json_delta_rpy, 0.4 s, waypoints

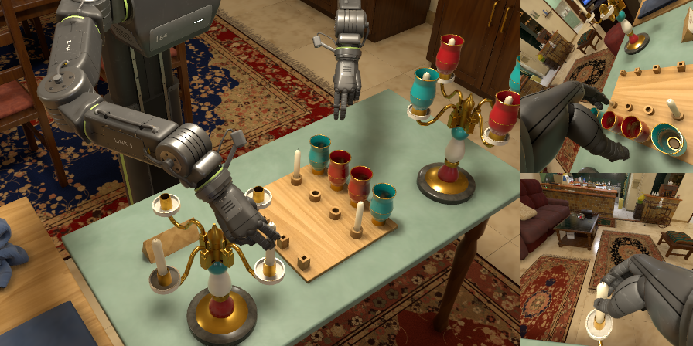R 734 -306 371, 23 51 -83, 91 -41 0, 10, tips 13 28 104, 20 49 106, 5 50 105, -8 36 47, -19 35 43. L 483 196 253, 0 0 -100, -65 76 0, 68, tips 13 1 105, 20 -79 106, 5 -79 105, -8 -33 56, -18 -33 50. Base. Camera 1187 -771 1090, -53 52 -67, 70 71 -1

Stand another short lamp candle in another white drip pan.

{"right": {"position": {"x": -1.0, "y": 0.1, "z": -12.4}, "grip": 0.00, "thumb": {"thumb_x": 1.6, "thumb_y": 11.0, "thumb_z": -3.0}, "index": {"index_x": -1.5, "index_y": -7.7, "index_z": -2.8}, "middle": {"middle_x": -0.2, "middle_y": -4.6, "middle_z": -1.9}, "ring": {"ring_x": -0.1, "ring_y": 0.2, "ring_z": -0.2}, "little": {"little_x": 0.3, "little_y": 0.0, "little_z": 0.0}}, "left": {"position": {"x": -0.1, "y": 0.4, "z": -0.1}, "grip": 0.85, "thumb": {"thumb_x": -0.2, "thumb_y": 0.0, "thumb_z": 0.0}, "index": {"index_x": 0.0, "index_y": 0.2, "index_z": 0.0}, "middle": {"middle_x": 0.0, "middle_y": -0.2, "middle_z": 0.0}, "ring": {"ring_x": 0.0, "ring_y": 0.1, "ring_z": 0.0}, "little": {"little_x": 0.9, "little_y": 0.1, "little_z": -1.6}}}
